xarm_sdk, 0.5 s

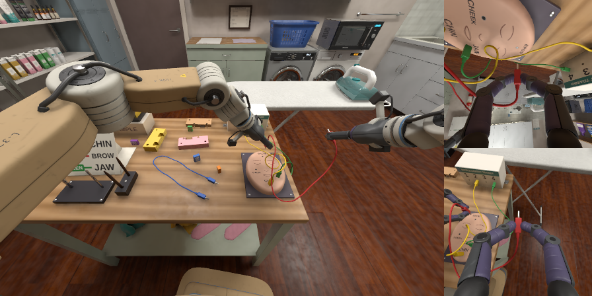R 505 -265 178, 72 19 -66, 25 -97 0, 6, tips 0 -11 146, 0 11 146. L 537 -86 101, 34 -55 -76, 85 53 -1, 5, tips 0 10 145, 0 -11 146. Base. Camera 114 10 459, 72 11 -69, 14 -99 0
right.set_servo_cartesian([504.9, -265.4, 178.2, -179.7, -48.5, 14.2])
right.set_gripper_position(41)
right.move_thumb(0.0, -11.2, 145.8)
right.move_index(0.0, 11.5, 146.0)
left.set_servo_cartesian([536.7, -86.3, 101.2, -179.0, 40.3, 122.9])
left.set_gripper_position(34)
left.move_thumb(0.0, 10.2, 145.3)
left.move_index(0.0, -11.5, 146.1)
base.move(0.0, 0.0, 0.0)

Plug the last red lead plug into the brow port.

right.set_servo_cartesian([503.4, -269.9, 170.8, -179.7, -48.5, 14.2])
right.set_gripper_position(0)
right.move_thumb(0.0, 2.6, 139.5)
right.move_index(0.0, -8.6, 136.0)
left.set_servo_cartesian([537.3, -84.8, 83.4, -178.9, 40.7, 123.0])
left.set_gripper_position(0)
left.move_thumb(0.0, -15.9, 130.3)
left.move_index(0.0, 28.3, 118.9)
base.move(0.0, -0.1, 0.0)
